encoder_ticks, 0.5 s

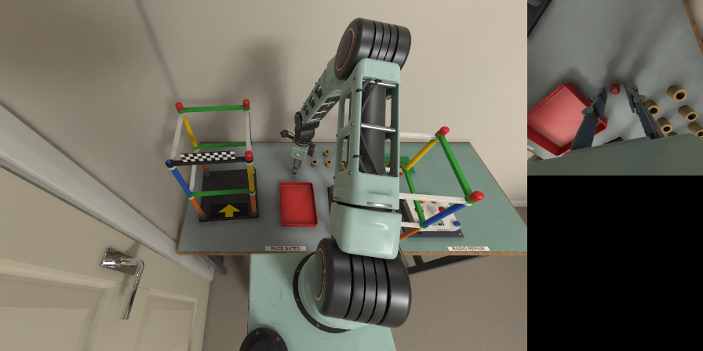R joints 8 59 9 98 -20 25 -52, 523 -12 30, -1 -1 -100, 92 -38 -1, 40. Torso joints 445. Base. Head 0 57. Camera -10 135 807, 54 0 -84, 0 -100 0
2145,2722,2156,3161,1815,2337,1453,40,445,0,0,2048,2047,2701

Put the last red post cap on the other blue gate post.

2143,2728,2154,3157,1814,2333,1454,14,445,0,0,2048,2046,2700
